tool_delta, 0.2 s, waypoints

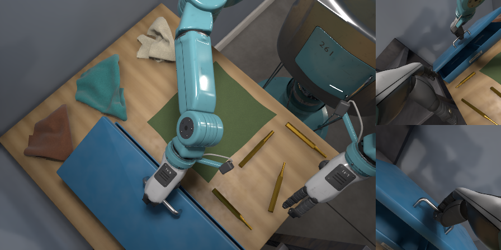R -57 747 59, -12 99 -12, -69 -17 -71, 0, tips 15 48 121, 17 55 124, 5 50 124. L 255 670 70, 0 100 0, 70 0 72, 96, tips 15 12 123, 21 -106 124, 4 -106 125. Base. Camera 1773, 1 96 29, 100 -1 0

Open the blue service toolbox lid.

R500499496500500500500t505525486i503481491m500493495 L500501498500500500500 B500500500
